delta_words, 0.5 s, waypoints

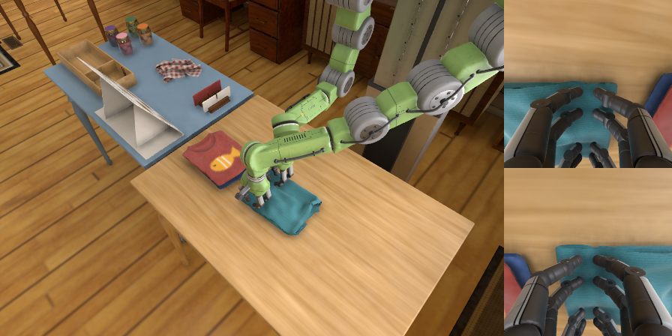R 55 945 716, -9 100 -4, 74 4 -67, 14, tips 19 -15 147, 18 15 146, -18 15 146, -18 -15 147. L -24 945 629, -5 99 10, -74 -10 66, 14, tips 18 15 147, 18 -15 147, -18 -15 147, -18 15 147. Base. Camera 972, -3 78 63, 100 4 0

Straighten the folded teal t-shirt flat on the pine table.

R left 7 down 1 away 7 tipaway 0 open 1t499499500i500500501m500500500r500500500 L left 9 down 2 away 8 open 1t500500500i500499501m500500500r500501500 B500500500
